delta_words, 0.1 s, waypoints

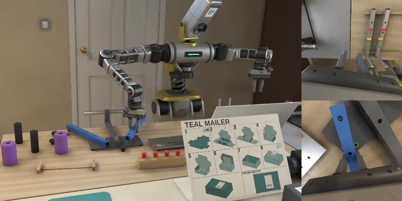R -63 625 1565, 0 100 0, -98 0 22, 26. L 632 454 1832, 1 100 0, -99 1 -11, 30. Base. Camera 670, 1 28 96, 100 -4 0

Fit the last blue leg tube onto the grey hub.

R down 2 away 2 tipaway 0 close 26 L near 1 ccw 1 B500500500
